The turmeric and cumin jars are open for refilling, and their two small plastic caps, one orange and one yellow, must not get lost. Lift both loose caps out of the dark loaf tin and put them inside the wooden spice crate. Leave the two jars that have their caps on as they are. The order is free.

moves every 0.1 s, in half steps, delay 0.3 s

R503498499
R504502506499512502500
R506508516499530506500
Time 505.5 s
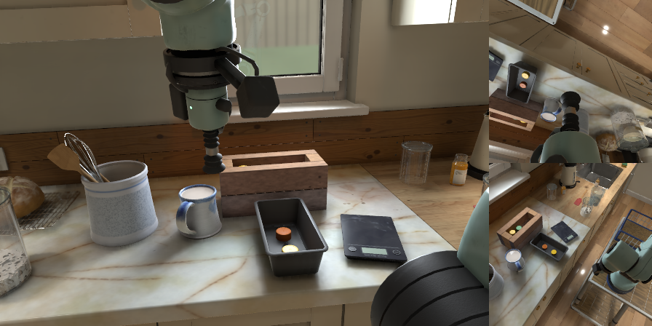C521 R490537337500598517429512430040e578465302

R512516527499552508500
R519522537497572512500
R519526543498582514500
R518526545498586514500
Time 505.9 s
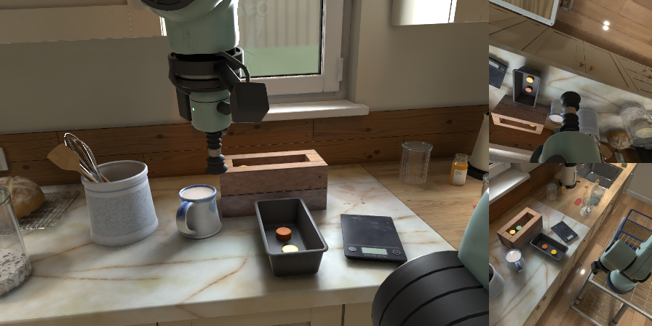C521 R491539340500599517415509448040e576465300

R520526545497586512500
R520524545497586512500
R520524545499586513500
R520526544499586513500
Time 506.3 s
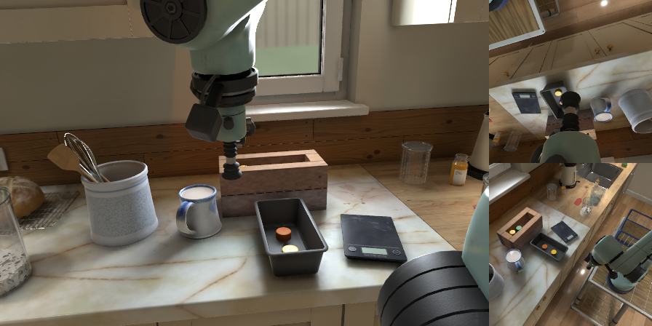C521 R495545350500599514400499509040e569463295

R519526543497586512500
R519526543498586510500
R520526545498584510500
R520526545498586510500
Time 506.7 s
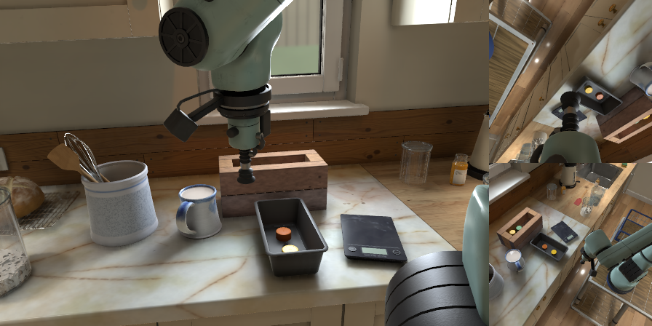C521 R499550359500599512422492562040e562461294

R520526544496586509500
R520524544497586507500
R520524545499586508500
R519526543499586508500
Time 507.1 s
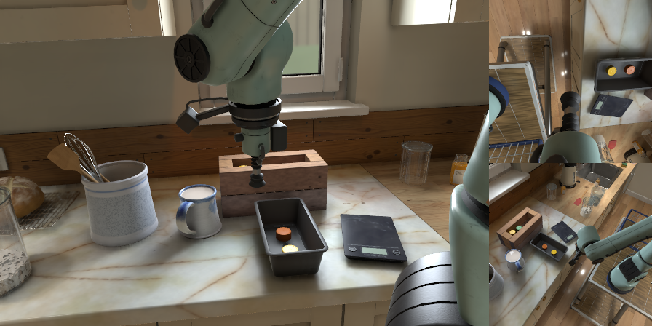C521 R503557370500600510485490598040e548459299

R519526543497586507500
R520526545497586507500
R520526545498586506500
R520526544498588506500
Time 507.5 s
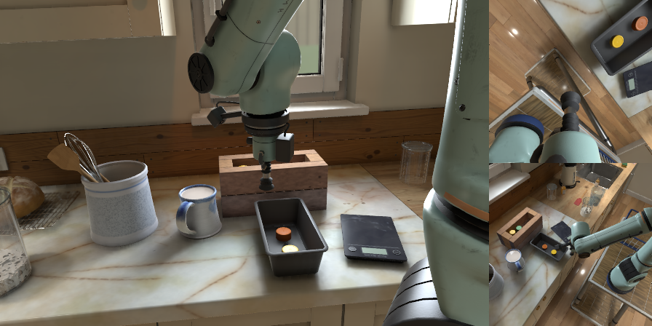C521 R507563380500600508549493587040e537459306

R519524543498588506500
R520524544498586506500
R520526544498586506500
R520526544497586503500
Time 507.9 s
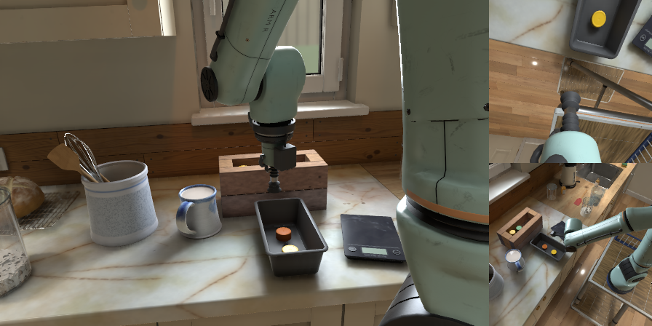C521 R511569390500600505593498537040e527461316

R518528545497586503500e459522554
R518530545498588504500
R520536544498586504500
R519540541497586501500
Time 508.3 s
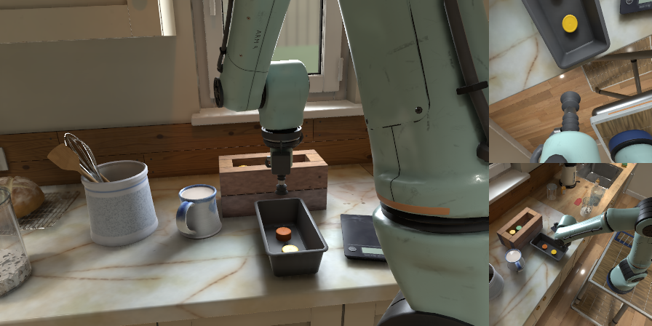C521 R514576401500600503596501473040e517465328

R519552541497584501500
R517566540497580501500
R515566531499560502500
R509554515500532500500
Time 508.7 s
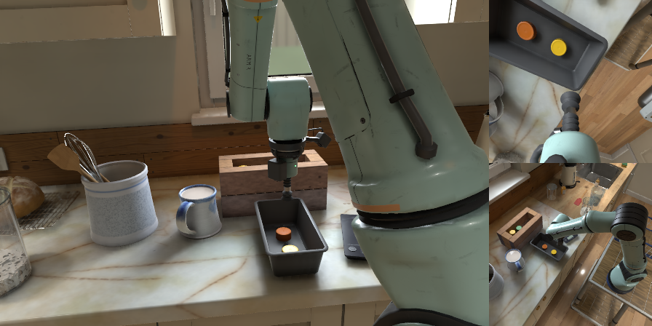C521 R518585410500600501559500419040e507474341

R506532502500512500500
R501512498
hold
hold
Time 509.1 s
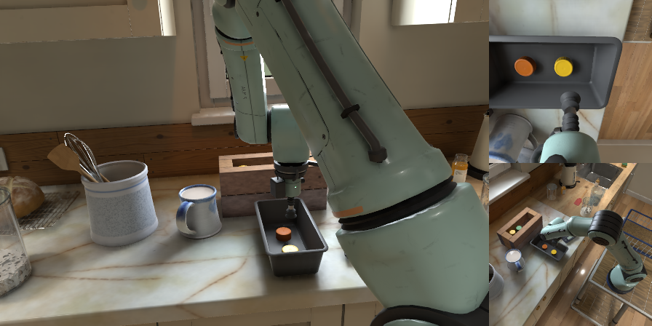C521 R520597415500600500533499406040e501481351

hold
hold
R503496497
R504496495
R504496495
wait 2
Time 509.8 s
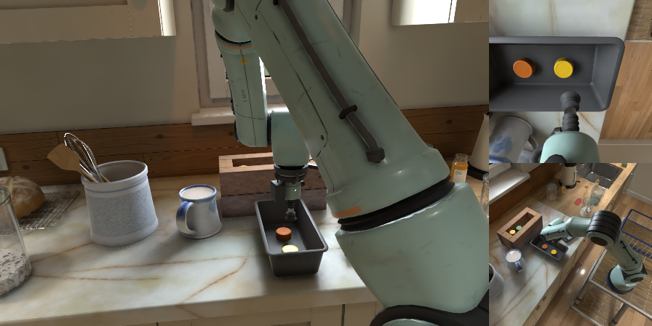C521 R520598415500600500533500406040e501482352

R501498498
R502508501
R501522503
R501542507
R500558511
R500562511
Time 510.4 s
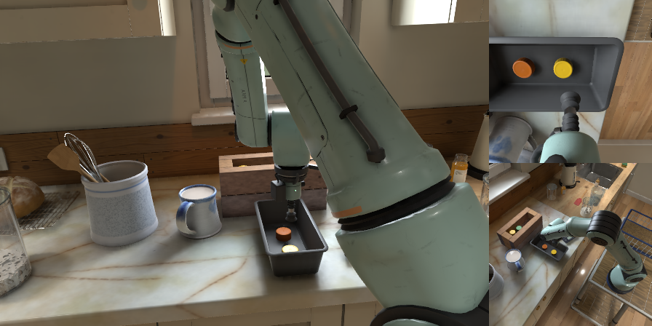C521 R520599415500600500533500406040e500484354

R501558509502500501460
R502544505
R502530501
R502520501
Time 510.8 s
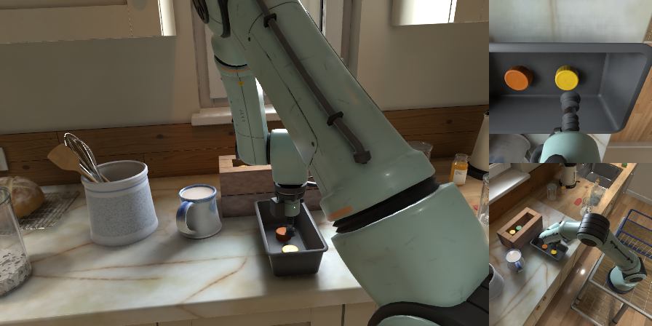C521 R520610417500600500533500406040e498490361

R503516499
R501508498
hold
hold
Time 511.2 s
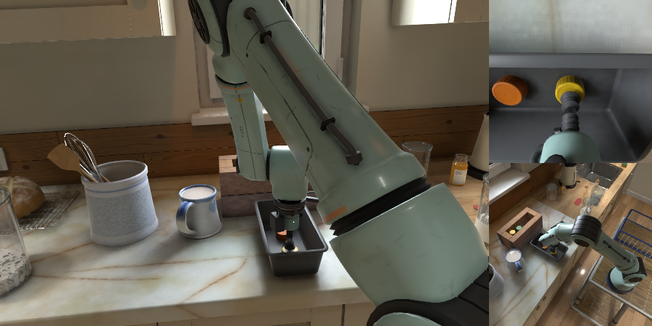C521 R520619418500600500533500406000e498496367

hold
hold
R500500500
hold
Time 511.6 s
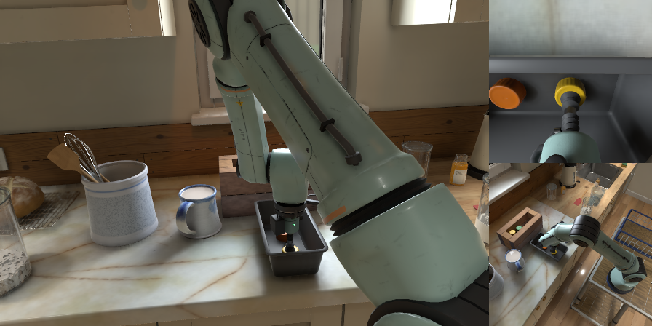C521 R520619418500600500533500406000e498496367

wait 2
R503484499
R503462499
R501432498
R502410501
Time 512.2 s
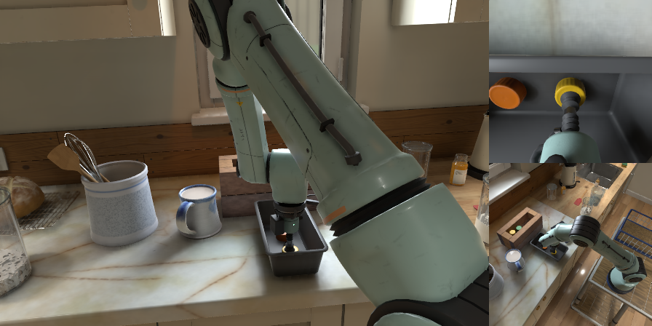C521 R520619418500600500533500406000e498495366

R501396503
R501394507
R500400524
R501412548499500502500
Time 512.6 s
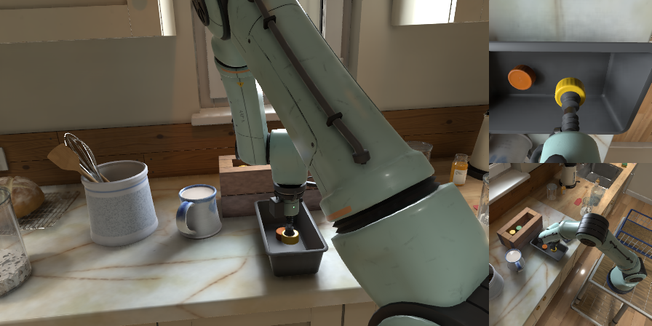C521 R520606419500600501533501406000e499488359

R499436574498500504500e519504521
R500460591498502504500
R499482602500500504500
R498498606500500504500
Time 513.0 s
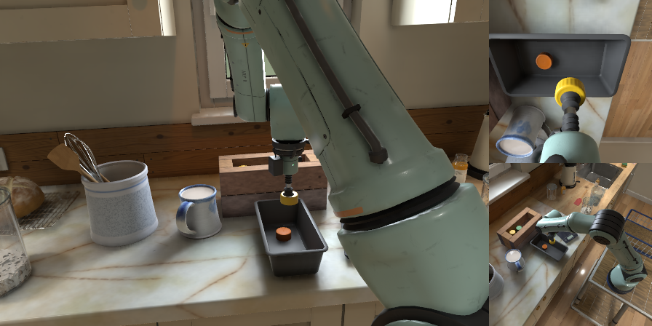C521 R520583427499600500533501406000e503481353

R500504607500500504500
R500504607501500507500
R500504607501500507500
R498506606502500505500
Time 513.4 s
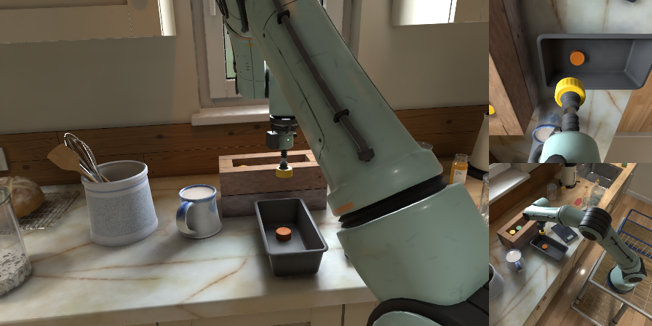C521 R519580449496600499532500405000e505493369

R498506606502500505500
R498504601499500506500
R499502578
R501502553501500503500
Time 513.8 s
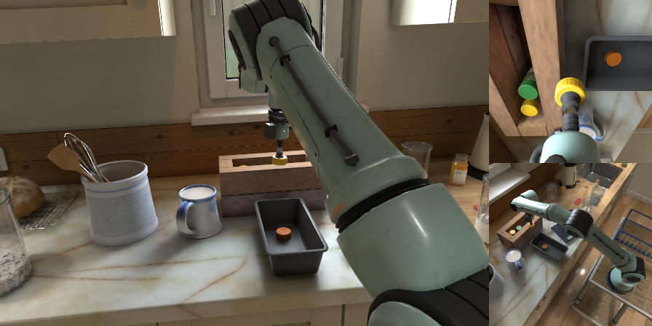C521 R518581473493600499532501405000e511512386

R500498526
R501498507
hold
hold
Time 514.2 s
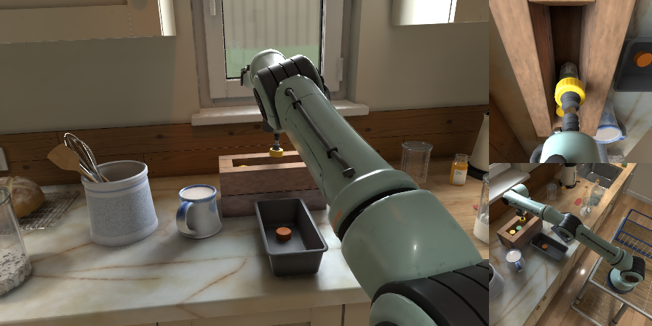C521 R518582488490600498532502405000e517529395

R502512496
R503528497
R503548497
R503566497502500501500
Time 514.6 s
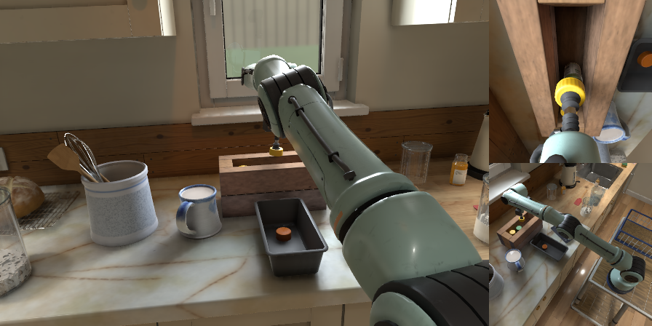C521 R518582489490599499532502405000e518531396

R503574497
R503576497
R501572498
R501566498
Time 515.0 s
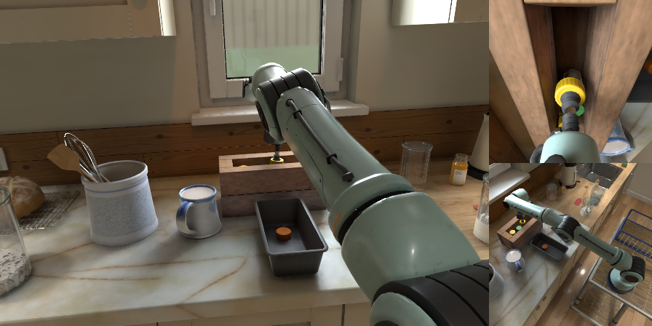C521 R518595488490599499532502405000e517534397

R501550498
R501536498
R501524498
R503520499
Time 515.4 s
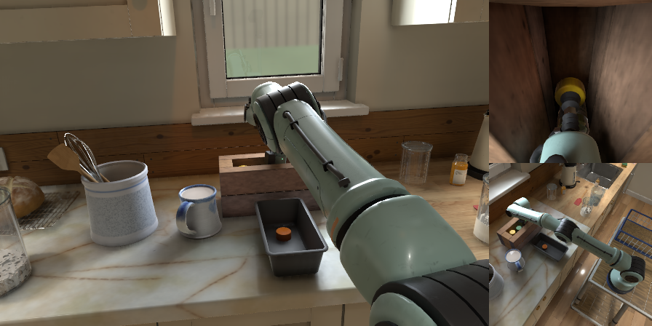C521 R519610488490599499532502405000e516540398

R503510499
hold
R501498498
hold
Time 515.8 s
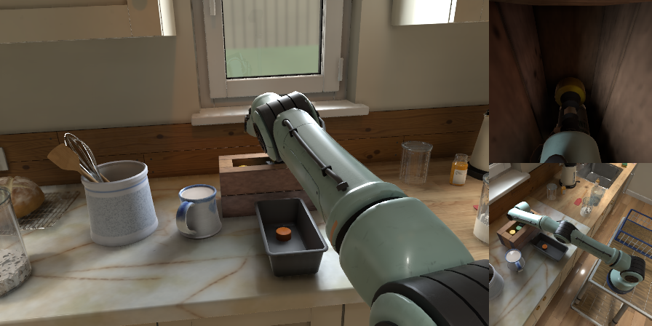C521 R519616488490599498533502405000e516543399

R501498498502500501530
hold
hold
hold
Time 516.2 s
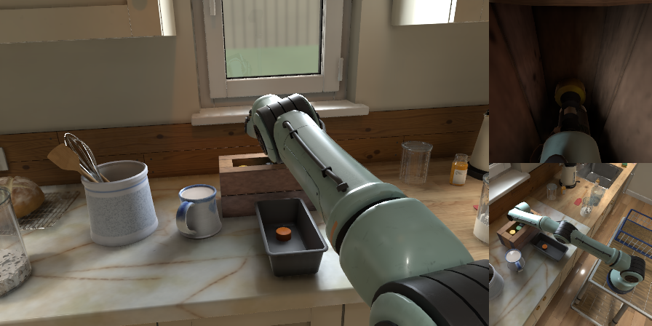C521 R519616488490599499533502405000e516543399

hold
hold
hold
hold
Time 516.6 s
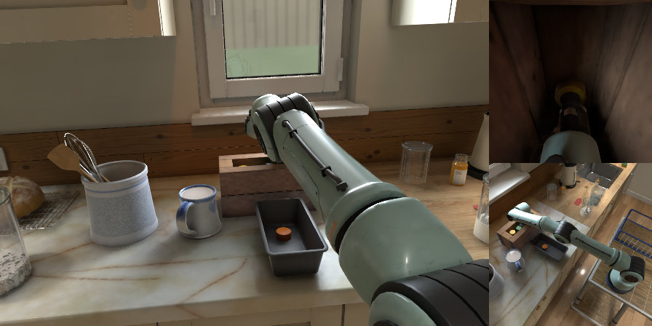C521 R518616488490599499532502405040e516543399

R503492499
R503478499
R501458498
R501430498500500500500
R502408496
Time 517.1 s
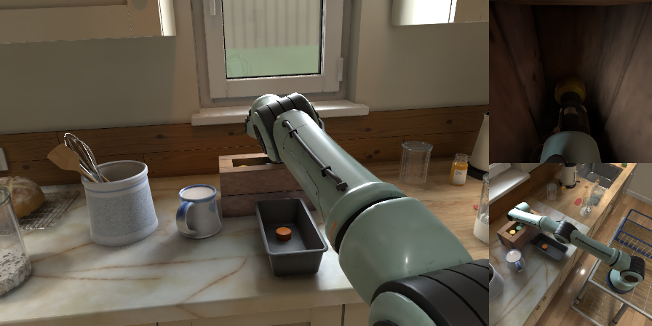C521 R519615488490599499532502405040e516542399

R502392496
R502392490
R502404464501500498500
R500426435500500496500
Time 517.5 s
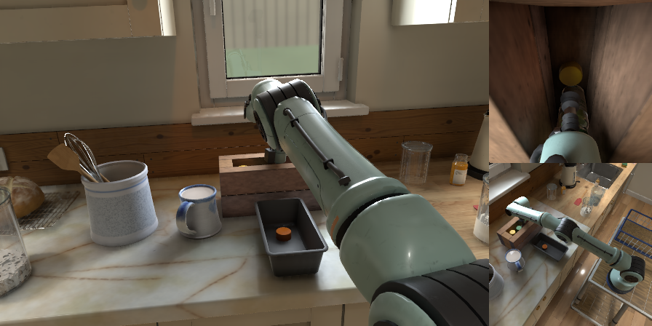C521 R518599488490599499532503405040e517533396

R499458410501500494500
R501488396501500494500
R503500388499500493500
R503504388499500493500
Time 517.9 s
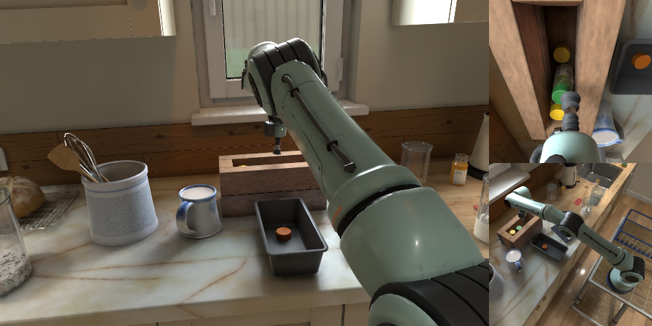C521 R518581479492600500532502405040e512511385

R500514389501500494500
R501530398501500494500
R501556418499500493500
R502576440
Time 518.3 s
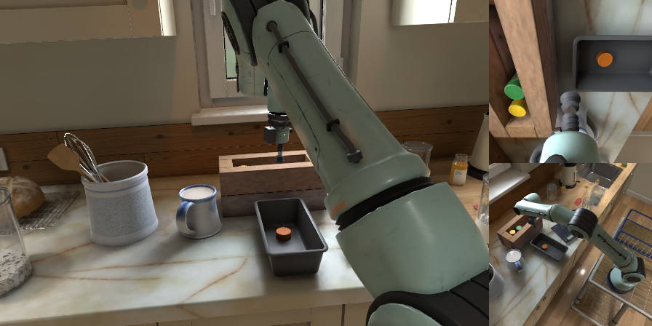C521 R518582455496600500532501405040e505493368

R502570466
R502552486
R502528494
R501506498
